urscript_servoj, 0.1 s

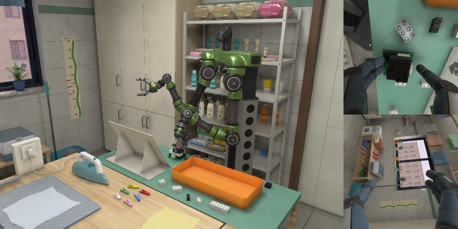R joints 14 17 139 0 -106 0, 608 -354 405, 97 -25 0, 0 0 100, 106, tips 0 -63 146, 12 61 147, -12 61 147. L joints -19 -8 131 -31 -96 -136, 411 162 75, -2 -2 -100, 81 58 -2, 67, tips 0 42 145, 12 -42 147, -12 -42 147. Torso joints 562. Base. Camera 889 1830 840, -23 -93 -29, -97 25 0
servoj([0.2483, 0.3006, 2.4295, 0.0001, -1.8522, -0.0006]) # right
rq_move(40) # right
set_thumb([0.000, -0.063, 0.146]) # right
set_index([0.012, 0.061, 0.147]) # right
set_middle([-0.012, 0.061, 0.147]) # right
servoj([-0.3325, -0.1453, 2.2860, -0.5339, -1.6825, -2.3752]) # left
rq_move(120) # left
set_thumb([0.000, 0.042, 0.145]) # left
set_index([0.012, -0.042, 0.147]) # left
set_middle([-0.012, -0.042, 0.147]) # left
set_torso([0.562])
set_base([0.000, 0.000, 0.0000])

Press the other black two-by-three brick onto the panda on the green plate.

servoj([0.2482, 0.2998, 2.4288, 0.0001, -1.8511, -0.0007]) # right
servoj([-0.3353, -0.0653, 2.3811, -0.5574, -1.8155, -2.4490]) # left
rq_move(78) # left
set_thumb([0.000, 0.053, 0.145]) # left
set_index([0.012, -0.052, 0.146]) # left
set_middle([-0.012, -0.052, 0.147]) # left
set_base([0.000, 0.000, -0.0005])
